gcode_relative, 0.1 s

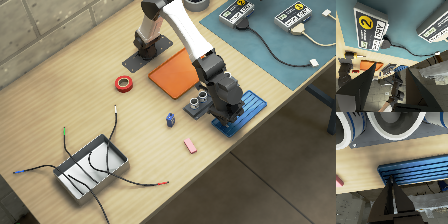R 484 -327 21, 39 3 -92, -7 100 1, 6. L 220 73 129, 32 -51 -80, 93 31 17, 75. Camera 1232 -1024 1538, -49 32 -81, 66 75 -10

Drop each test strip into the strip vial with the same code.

T1 G91 G1 X-5.5 Y6.1 Z11.0 A0.2 B-2.8 C0.8 S4.2
